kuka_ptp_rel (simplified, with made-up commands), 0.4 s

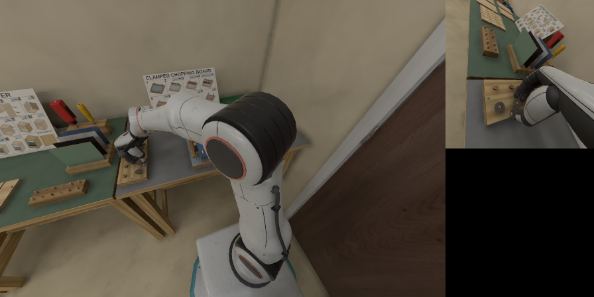R joints -30 10 107 17 33 -48, 553 360 50, 2 1 -100, 64 76 2, 30, tips 21 41 177, 34 92 178, 9 93 178, -14 57 94, -30 55 84. Torso joints 369. Base. Head -19 47. Camera 16 131 595, 65 -23 -73, -33 -94 0

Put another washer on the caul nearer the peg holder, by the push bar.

PTP_REL {A1 0.05, A2 -0.05, A3 0.18, A4 0.18, A5 -0.10, A6 -0.17}
GRIP(19.0)
SET_thumb({thumb_x 0.2, thumb_y 7.0, thumb_z -0.1})
SET_index({index_x 0.0, index_y -6.0, index_z 0.0})
SET_middle({middle_x 0.0, middle_y -9.0, middle_z 0.0})
